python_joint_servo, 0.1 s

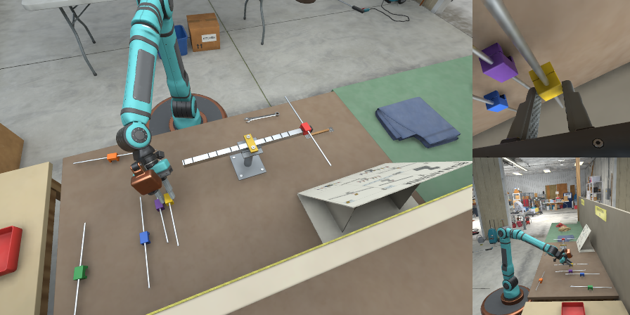R joints 27 -1 113 46 35 -45, 725 -238 74, 73 9 -67, 11 96 25, 26. Camera 1066 -164 788, -46 25 -85, 44 90 3
arm.servo_j([0.475, -0.020, 1.964, 0.798, 0.614, -0.782])
arm.gripper.move(0.026)

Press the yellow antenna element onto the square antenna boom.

arm.servo_j([0.470, -0.040, 1.907, 0.724, 0.666, -0.688])
arm.gripper.move(0.000)
